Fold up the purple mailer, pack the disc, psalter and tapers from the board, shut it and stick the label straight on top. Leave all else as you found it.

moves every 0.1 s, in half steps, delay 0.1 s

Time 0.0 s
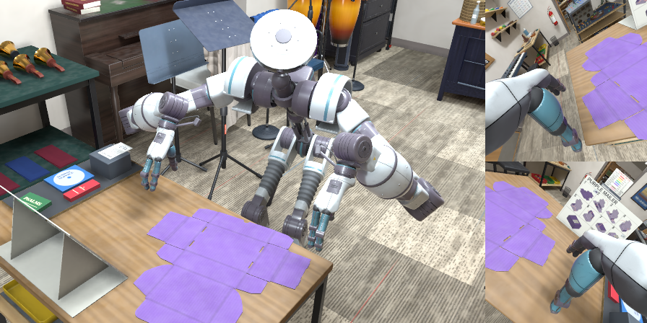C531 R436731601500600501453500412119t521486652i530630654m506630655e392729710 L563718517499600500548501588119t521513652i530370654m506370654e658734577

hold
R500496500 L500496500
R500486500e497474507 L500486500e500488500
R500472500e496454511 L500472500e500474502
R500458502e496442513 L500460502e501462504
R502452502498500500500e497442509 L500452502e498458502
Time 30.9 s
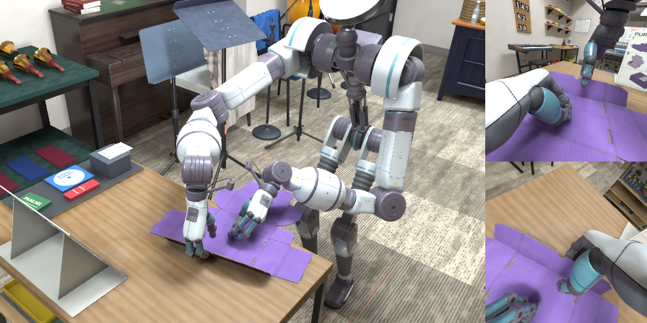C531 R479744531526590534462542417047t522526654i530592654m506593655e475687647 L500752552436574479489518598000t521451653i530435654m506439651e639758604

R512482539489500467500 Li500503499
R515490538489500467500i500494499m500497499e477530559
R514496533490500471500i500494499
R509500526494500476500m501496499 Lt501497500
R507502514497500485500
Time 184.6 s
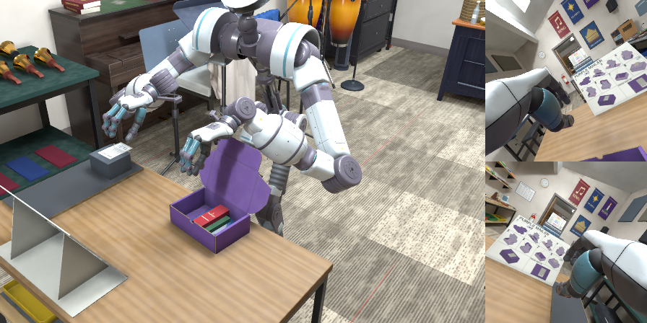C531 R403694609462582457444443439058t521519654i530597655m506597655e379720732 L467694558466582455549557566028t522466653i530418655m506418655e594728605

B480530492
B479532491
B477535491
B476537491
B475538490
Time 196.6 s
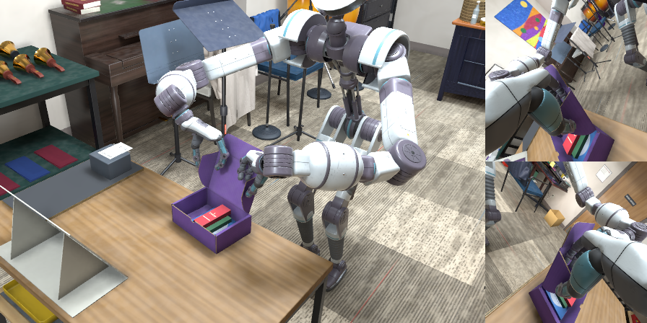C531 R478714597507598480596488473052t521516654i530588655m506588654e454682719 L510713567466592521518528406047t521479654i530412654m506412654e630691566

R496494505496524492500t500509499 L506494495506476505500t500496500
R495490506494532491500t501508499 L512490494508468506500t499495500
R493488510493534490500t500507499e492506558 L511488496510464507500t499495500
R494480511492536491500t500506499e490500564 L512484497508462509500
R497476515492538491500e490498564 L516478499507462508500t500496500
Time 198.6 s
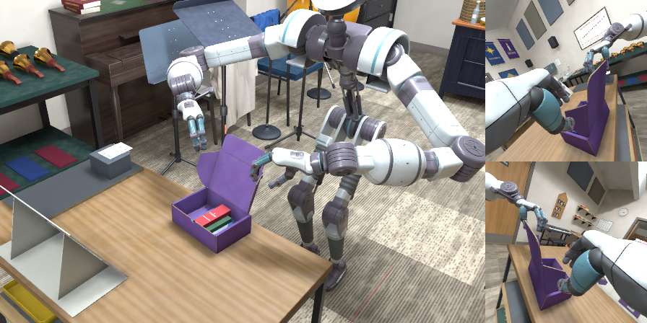C531 R470704611524586456501454411040t521528653i530588655m506588654e452683769 L523702558446582520583556498040t521472653i530412654m506412654e681690572

R484506518498528476500 L516506485527474500500
R485506517499528474500 L516506485527472500500
R484506518497530473500 L516506485528472499500
R484508518497530473500 L517506483528474499500e530468503
R484508518498528476500 L516504485527474500500
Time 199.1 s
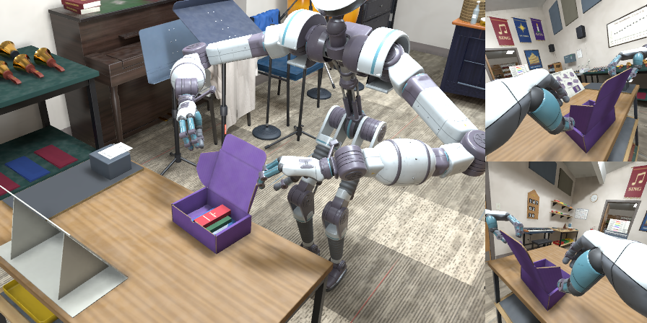C531 R466705615531579447467456416040t521528653i530588655m506588654e454683779 L528704554441576527580551532040t521472653i530412654m506412654e690686573

R485508517498528476500 L516506485527472500500
R485508517499528474500 L517508483528472499500
R484508518499530474500 L519506484528474499500
R484506518497530473500 L518506486528474499500
R487506518496528475500 L516506485528472499500
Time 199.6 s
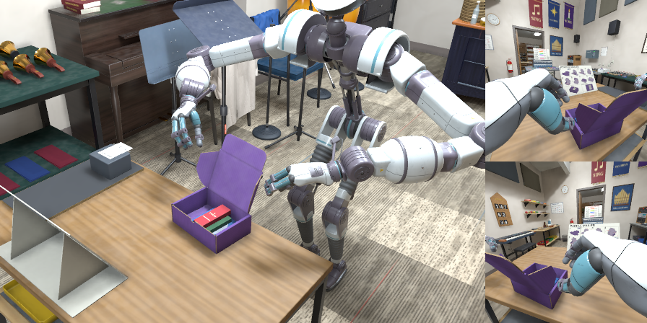C531 R462707619534570437438467429040t521528653i530588655m506588654e458689786 L532705551434569531569538562040t521472653i530412654m506412654e697679574

R487506515498528476500 L516506485528472499500
R489510514499528474500 L515508486527472500500
R495516506499528474500 L508514493527474500500
R523532479500520483500 L480530520520482500500
R547546453499510492500 L454544546511490498500
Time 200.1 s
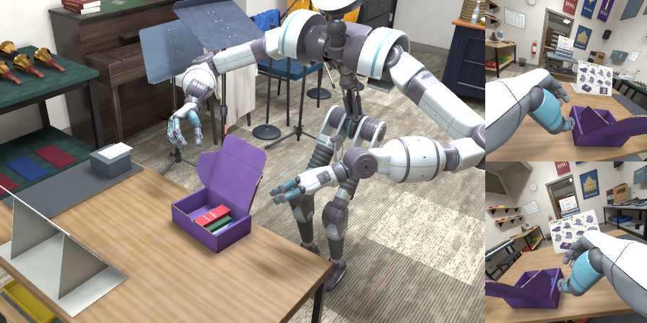C531 R459709622532561428417482448040t521528653i530588655m506588654e464699790 L535707548427561531552519583040t521472653i530412654m506412654e700682577

R548544448500504497500e523570445 L447546548
R533530462e515544459 L461532536
R519512481e505520479 L482512521
hold
R502498501
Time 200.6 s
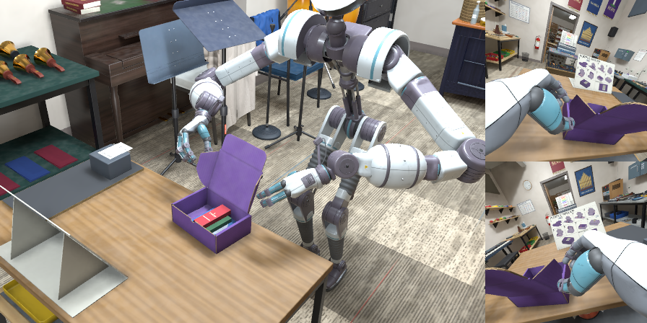C531 R468717613531561427415484450040t521528653i530588655m506588654e469713779 L526715557427561531550516585040t521472653i530412654m506412654e692696579

hold
L498502499
L498502499
R500502500 L498502499
L498502499
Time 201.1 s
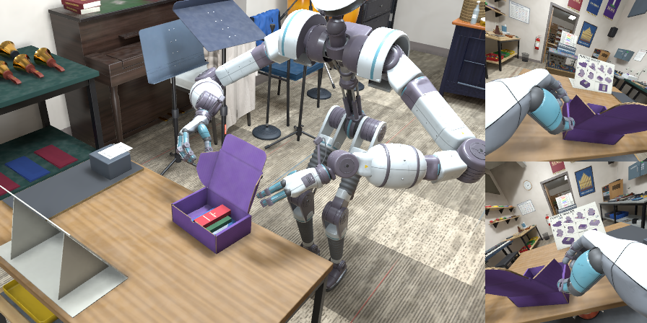C531 R468717613531561427415484450040t521528653i530588655m506588654e469714779 L525715557427561531550516585040t521472653i530412654m506412654e692696579

hold
R498500499
hold
hold
R520498490500500503500 L487498518497504500500
R538494479501500506500 L473496533494508501500
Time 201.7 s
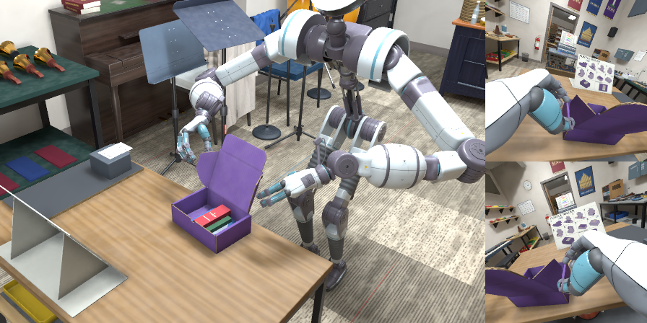C531 R468717613531561427415484450040t521528653i530588655m506588654e469714779 L525715557427561531550516585040t521472653i530412654m506412654e692696579

R545494469499500504500 L464498538494506501500
R541496465 L463500533e467524498
R531502461501502498500i500498500 L462502524503498500500e464526498
R521504458501504496500 L463500513508494499500
R503506460501510486500 L464506498518488499500t502500500
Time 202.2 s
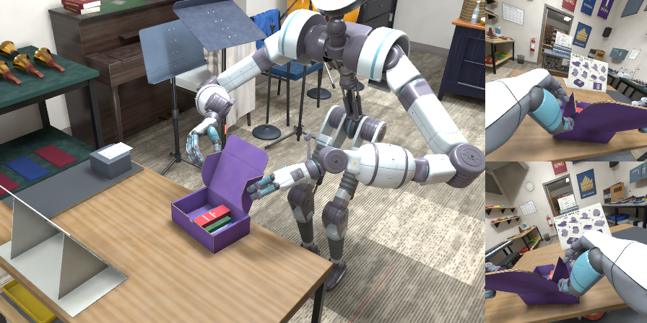C531 R477716606529561427415482451041t520528653i530590655m506588654e472721769 L517715565428561532553519583040t520472653i530411655m506412654e684701578

R485508464501516476500i499498500 L467508483524484498500t501500500i501501500
R477510468500518473500t502500501e512522457 L469510477526484499500
R477510471502518474500 L473508480524484498500
R481508476503514480500 L477506483518486499500i500502500
R486504482501510486500 L486502489511490498500
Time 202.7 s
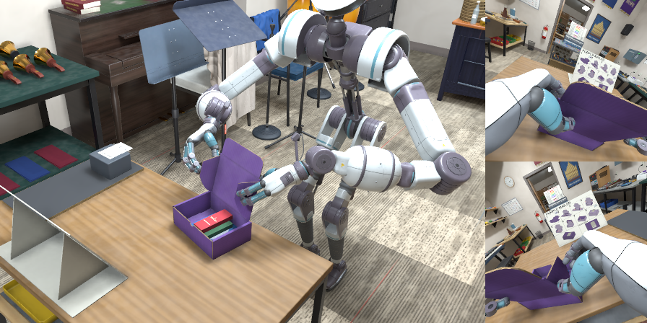C531 R474717597532556424408499461041t521527654i529588655m506588654e475727757 L509716562425556535542500591041t521472653i530411655m506412654e674709578

Rt502502500 L492502497506496499500
Ri501499499 L498502499503498500500
R501500498500502500500
Rt502502499
R501500498 Li499501500
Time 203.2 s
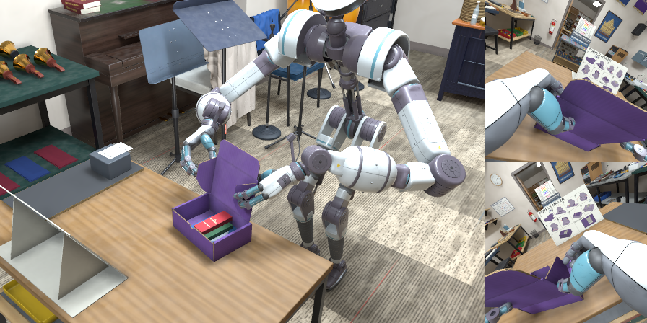C531 R473718595532554422406505465041t521527654i530588654m506588654e476729754 L507716560423554534538495592040t521472653i530412655m506411654e671711579

R508500503500500503500i500499500 L506500492498502499500m500501500
R514498508499500504500t502503500 L513500485496504499500
R523496499499498512500 L519496477489512502500
R527494487500496517500 L520494473483518503500
R525494479500496517500 L518492466483520503500
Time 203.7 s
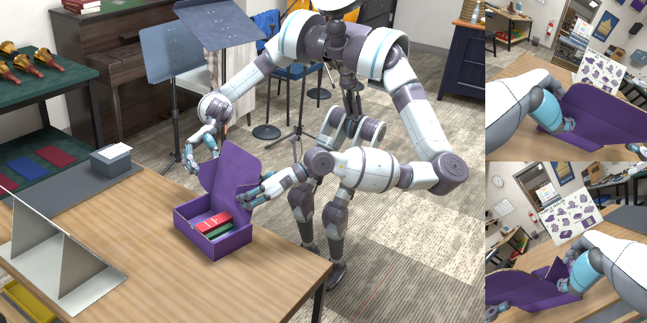C531 R475717595530555422406501465041t522528653i530589654m506588654e477730754 L509717558425556535542499591042t521474653i529412655m506412654e674708578

R515496476500500510500t500502500i500498500 L513496465489516502500t500498500
R496502475501508496500i500498500 L497500470503502500500i501501500e497478488
R483506475500512483500 L481504479517490497500e475502494
R480508480499512482500t500502499 L476506485520488497500t501498500
R485506487500510487500i499498500 L482506491514490498500t501498500i500502499
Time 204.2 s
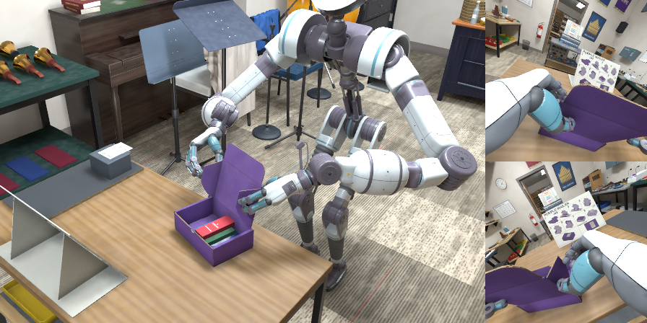C531 R477717589526556422405499468040t522528654i530589655m506588654e479732747 L510716550427556539548502588041t521473653i530411655m506412654e675701574

R492504491500506493500
Ri500497500 L498502499503498500500
Ri500497499 L500500500
hold
Rt501502500
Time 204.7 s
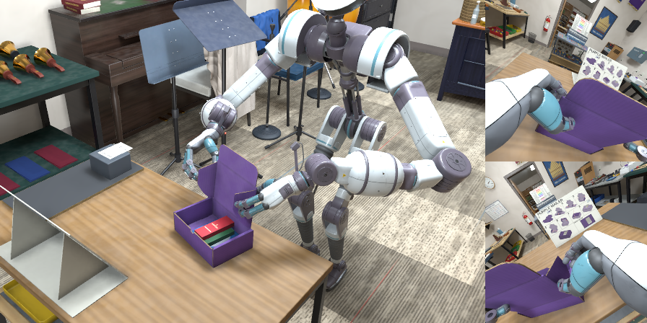C531 R475718587526555420404505472040t521528653i530588655m506588654e481734744 L508717549426554540544495590040t521472653i530412654m506412654e672703574

hold
Lt501498499
L500498500
hold
Lt501499500
Ri501497500
Rt501503500 Li500502500
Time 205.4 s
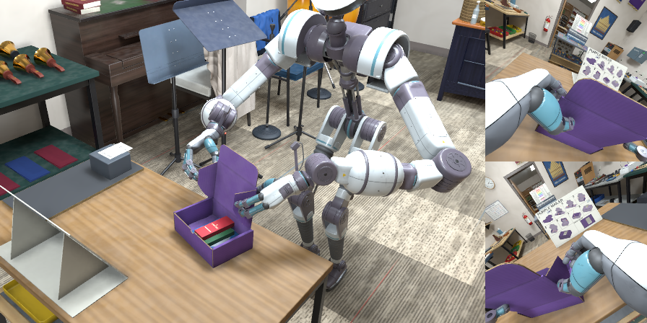C531 R475718587526555420404505472041t521527653i529588654m506588654e481734744 L508716549426554539544495590040t521472653i530412654m506412654e672703574

R504500505e495496506
R508498516500500503500
R513496522500498510500
R519494519500496517500t500501500i499497499
R520494503500496517500t500499500
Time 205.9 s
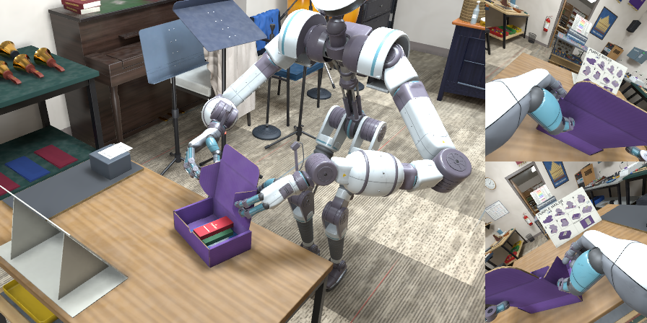C531 R476718590525555421404503472038t522530653i531587655m506588654e480733747 L508716549426554539544495590040t521472653i530412654m506412654e672703574

R522496484502498511500t500498500 Li499502500
R523498472501498506500i500499500
R524500468t500498500e507504468 Lt502499500
R517500473i500501500 Li500500501
R508500486 Lt502500500i501498500
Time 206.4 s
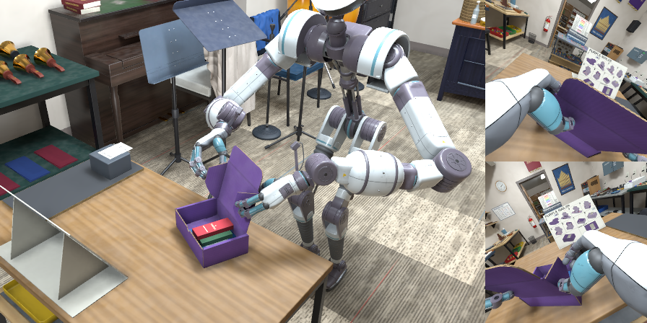C531 R482717587521558421405494469038t520528653i530586654m506588654e481734743 L508716549426554539544495590040t521472653i529414655m506410655e672703574

Rt502499500
Rt503499501i500502501
Lm501503499
R499498502 Lt501500501
R496494509
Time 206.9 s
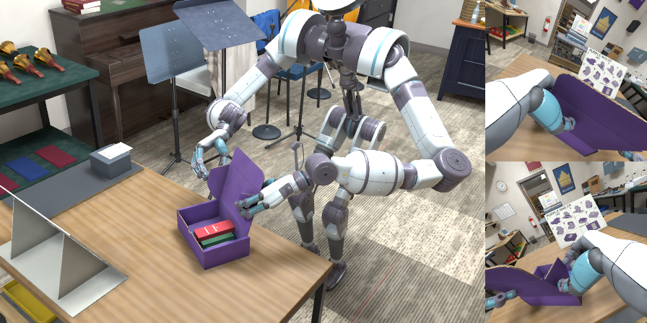C531 R482717585522558421405494469040t520528653i530588655m506588654e482734741 L508716549426554539544495590041t522472653i530412655m506410655e672703574

R491490518t503499500 Lm500504499
R488492526t501500500 Lt500499500
R486496532t499501500
R488498536 Lt500498499
R490500530
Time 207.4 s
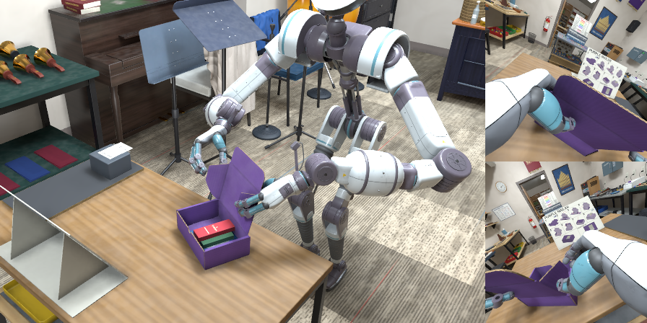C531 R480715591521558421405494470041t522527654i530588655m506588654e480733746 L508716549426554540544495590042t522473654i530412655m506411654e672703574

R494500515
hold
Lt500497500m499503500
hold
R510502503500504503500e502504497
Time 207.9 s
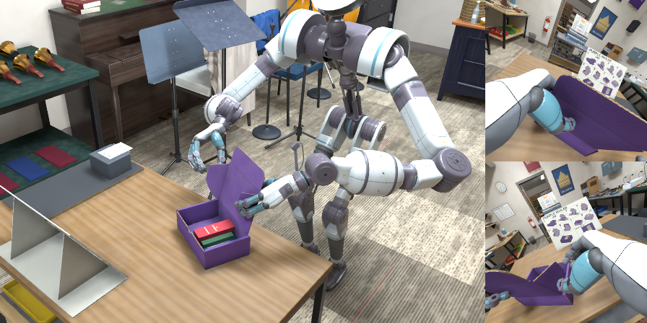C531 R479715594521558421405494470040t522528654i530588655m506588654e480733750 L508716549426554539544495590041t522473653i530412655m506412655e672703574

R528506509501512508500e517518490 Lt500497499
R541508508502516511500 Lm500502499
R542506501502516511500
R534504488502512507500 Lt500497500
R525502473
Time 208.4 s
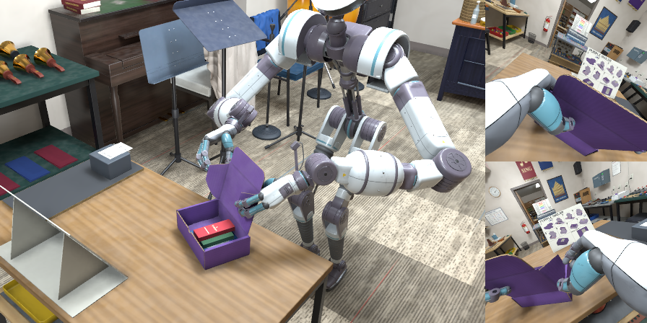C531 R486716595509560420403487480040t522528654i530588655m506588654e485738747 L508716549426554539544495590040t521472653i530412655m505412654e672703574

R515498463 Lm501501499
R513498462
R515498463e506500462
R515500469i500500499
R512500477 Lm500502500
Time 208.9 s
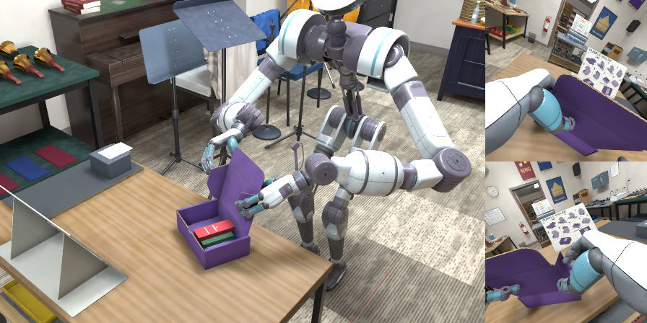C531 R490716587508560420403487481040t522528654i529589655m506588654e489740736 L508716549426554539544495590040t521472653i530412655m506411654e672703574

Ri501499499
R501500496
Ri501499500
hold
Lt500499499m499502500
Ri500499501 L502500497500502500500
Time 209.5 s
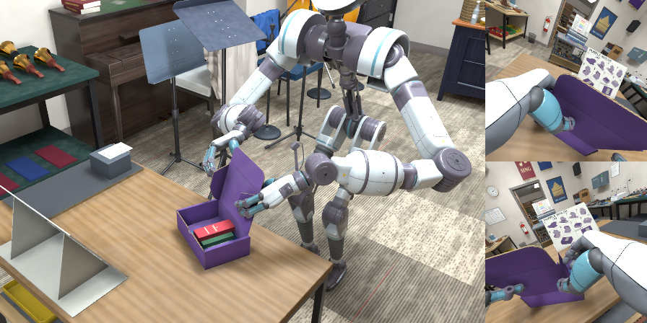C531 R491716585508560420403487481040t522528654i530588654m506588654e490740733 L508716549426554539544495590040t521472653i530412655m506411654e672703574

L510500487497504500500
L514500478494512501500
L513498470492522501500m500502499
R495500496 L511496461488528503500t501499500
R486502492498502499500 L509494457485532504500
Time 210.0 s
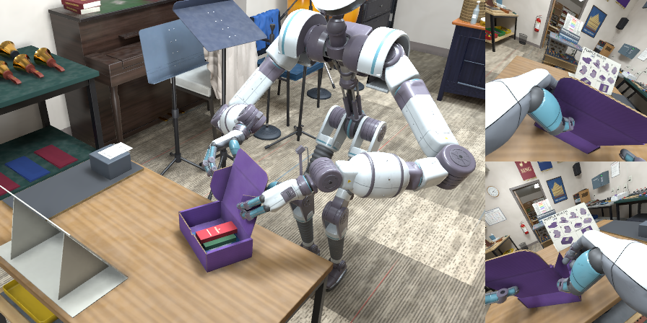C531 R491716584508560420403487481040t522528654i530587655m506588654e490740733 L510716545430556545554500584040t521472653i530412655m505412655e673699573

R478502489498506493500i500501500 L504496458488530503500t501499501
R473506485496510485500 L492498464497520500500m501501500
R470508480494514478500e516510475 L480502470510506497500m501499500
R468512479493518472500e523512469 L466506475520490493500
R467512478493520470500i500501499e529514464 L460512480528482489500
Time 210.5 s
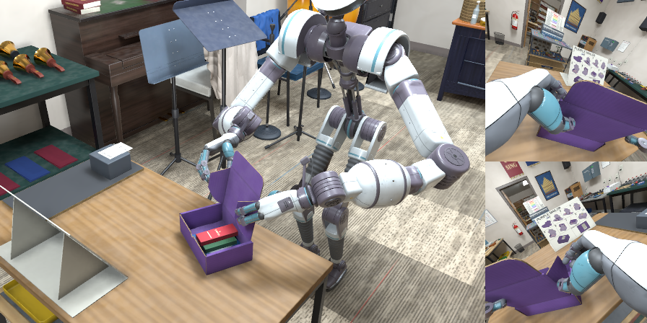C531 R485717580508556418401498489040t522528654i530588655m506588654e492742730 L509716536438556554567502574041t522473654i530411655m506413654e667697570

R465514479494520468500e531514465 L459514485530478487500t500498500
R471516481495518474500t500500499e528512469 L467516488526480489500i499502500
R478512486495514479500e522508477 L474512491519486491500
R487508490497510488500 L485508494512490494500m499499501
Rt500499500i500499501
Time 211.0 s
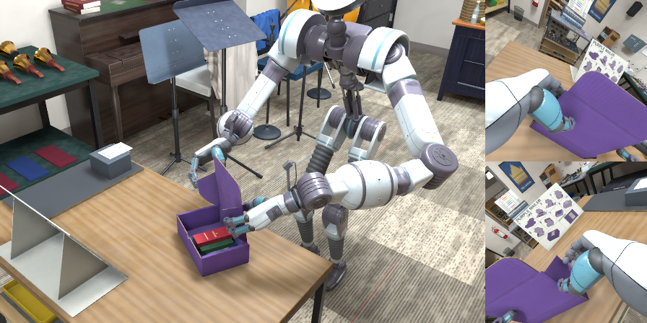C531 R478720576509550414403522503040t521529653i530589654m506588654e498745722 L500718532435549557555479581040t521472654i529411655m506412654e657696568

L497502500501498498500t500499499
hold
Rt500498501
L500502500i501502500
R502500504 L502500501496502502500t501499500
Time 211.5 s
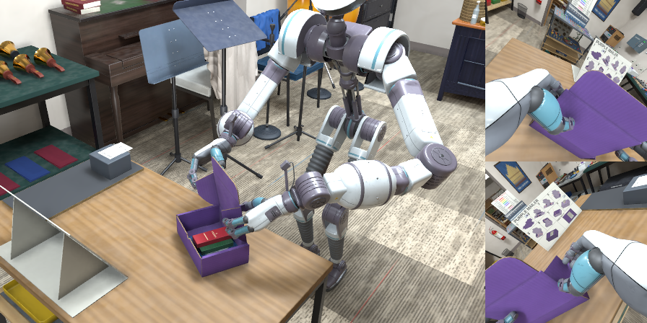C531 R477720576508549413403523504039t521529653i530588655m506588654e499745721 L500719532434549557553477581040t521472653i529412655m505411655e655695568

R505498514t500498501 L506496502489508504500
R510494517502498504500t501498500 L511492506485514507500i500501499
R515492516505494514500t501500500 L512490507480518507500
R522490511506490522500 L514488508477520511500t500499500
R527490510507486528500t500501500e475488521 L514488508477518511500
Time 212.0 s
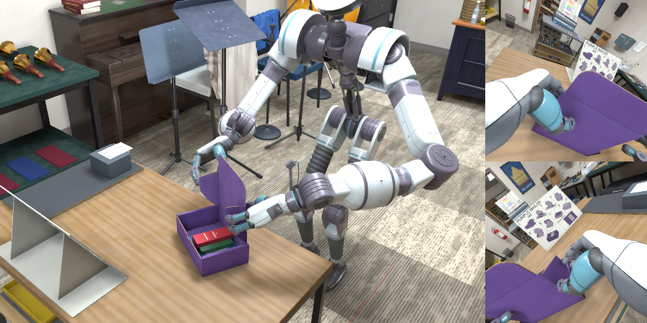C531 R480719579507552415401517502041t522527654i530588655m506588654e499745724 L502717533438554557562490578040t522472653i530412654m505411655e657696568

R526490509507486528500e473486520 L512490507481516509500
R522490507507488525500e477488515 L508492506487512508500
R520492497504490518500e488490503 L503494502494508505500
R517496483e498496489
R516498475e506498475 L500500500i500500501
